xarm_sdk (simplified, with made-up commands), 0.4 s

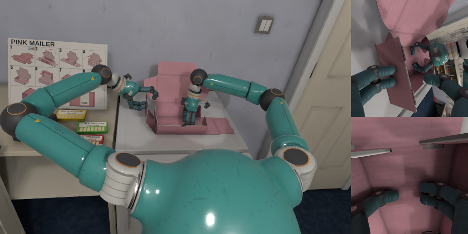R 544 -28 3, -4 12 -99, -100 4 5, 33, tips 0 -26 129, 12 25 130, -12 25 131. L 541 136 120, 20 -78 -59, -29 -62 73, 46, tips 0 32 130, 12 -31 131, -12 -31 131. Base. Camera -311 214 627, 81 -18 -55, -15 -98 11
right.set_servo_cartesian([543.6, -28.4, 3.2, 177.2, 7.0, -92.6])
right.set_gripper_position(226)
right.move_thumb(0.0, -25.7, 129.1)
right.move_index(11.5, 25.1, 130.5)
right.move_middle(-11.5, 24.6, 130.9)
left.set_servo_cartesian([541.5, 136.2, 120.4, 129.0, -20.3, -1.5])
left.set_gripper_position(313)
left.move_thumb(0.0, 32.2, 129.6)
left.move_index(11.5, -31.5, 130.9)
left.move_middle(-11.5, -31.1, 131.2)
base.move(0.0, 0.0, 0.0)

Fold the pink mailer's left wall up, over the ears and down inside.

right.set_servo_cartesian([543.0, -28.5, -6.0, 177.0, 7.1, -92.8])
right.set_gripper_position(282)
right.move_thumb(0.0, -28.7, 131.1)
right.move_index(11.5, 34.6, 136.5)
right.move_middle(-11.5, 24.5, 131.4)
left.set_servo_cartesian([540.4, 56.8, 113.9, 136.0, -19.9, -1.4])
left.set_gripper_position(308)
left.move_index(11.5, -31.4, 131.0)
left.move_middle(-11.5, -30.0, 131.0)
base.move(0.0, 0.1, 0.0)
